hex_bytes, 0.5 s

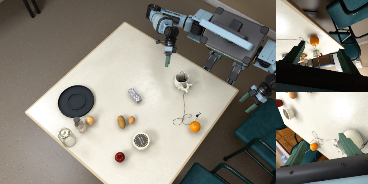R 155 1474 1043, -10 75 -65, 20 66 73, 80. L 600 1470 727, -59 74 -33, 13 -31 -94, 80. Base. Camera 1680, -2 87 49, 100 3 0

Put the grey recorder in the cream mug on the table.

done
